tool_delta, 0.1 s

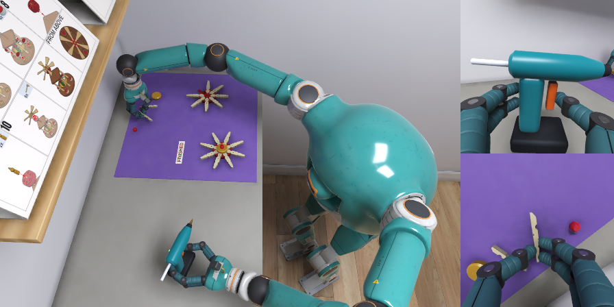R -350 1032 908, -1 100 0, -69 -1 -73, 1, tips 0 -9 145, 12 9 147, -12 8 146. L -145 952 313, -92 8 38, 38 1 92, 46, tips 0 32 145, 12 -31 147, -12 -31 147. Base. Camera 1067, -1 82 57, 100 1 0

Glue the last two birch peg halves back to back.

R528506472500500477499t500507496i500493497m500494497 L501500499500500500485t500494499i500504500m500504500 B500500500
